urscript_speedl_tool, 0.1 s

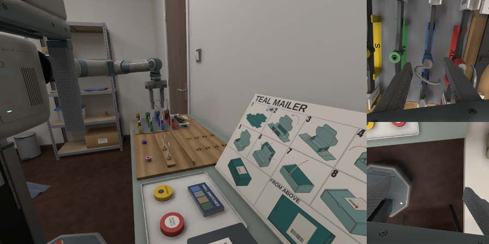R -166 75 188, 0 100 0, 6 0 -100, 128. L -171 225 1102, 0 100 0, 84 0 53, 56. Base. Camera 352, -1 29 96, 100 3 0

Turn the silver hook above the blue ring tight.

speedl(in_tool([0.000, 0.000, 0.000, 0.00, 0.00, 0.00]), a=5) # right
rq_move(0) # right
speedl(in_tool([-0.001, 0.000, 0.009, 0.01, -0.02, -1.95]), a=5) # left
rq_move(144) # left
set_base([0.000, 0.000, 0.00])
